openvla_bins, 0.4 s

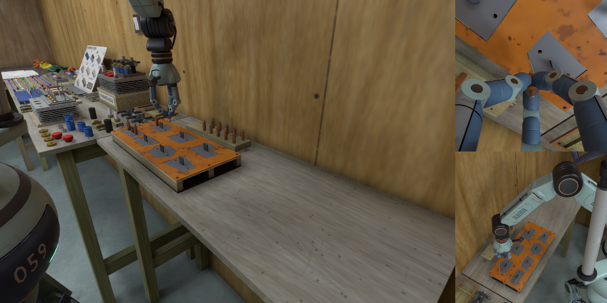R -186 -125 832, 2 90 43, -79 -25 56, 3, tips 0 -8 145, 8 5 146, -9 5 146. Base. Camera 289, -2 -91 -42

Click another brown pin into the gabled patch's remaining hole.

119 142 124 128 128 128 67 128 128 128 128 128 128 128 128 128 128 128 128
